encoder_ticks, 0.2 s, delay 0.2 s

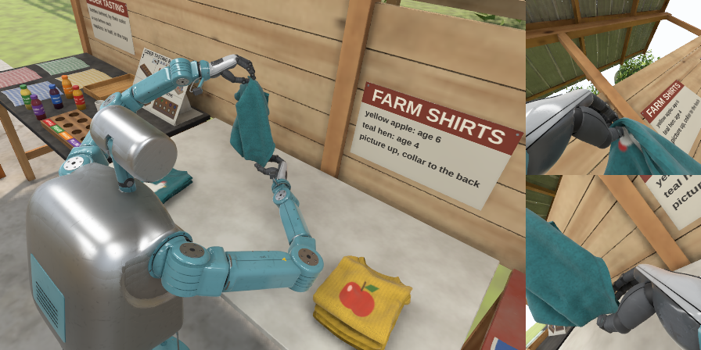R joints 82 33 -77 88 125 0 28, 658 16 156, 1 100 -9, 100 0 9, 41, tips 15 19 124, 21 75 125, 4 76 125. L joints 118 41 -65 96 60 -39 37, 660 94 452, 67 -46 -58, -47 33 -82, 0, tips 17 -42 122, 21 -58 125, 4 -56 124. Torso joints 166. Base. Camera -168 -683 906, 61 52 -60, 67 -74 4
2986,2428,1170,3048,3475,2046,2372,41,15,19,124,21,75,125,4,76,125,3389,2519,1309,3137,2730,1609,2467,0,17,-42,122,21,-58,125,4,-56,124,166,0,0,2048

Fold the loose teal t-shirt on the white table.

2986,2428,1171,3048,3475,2046,2372,30,16,28,124,21,67,125,4,73,125,3389,2519,1309,3137,2730,1609,2467,0,17,-55,117,20,-45,120,4,-51,122,166,0,0,2048
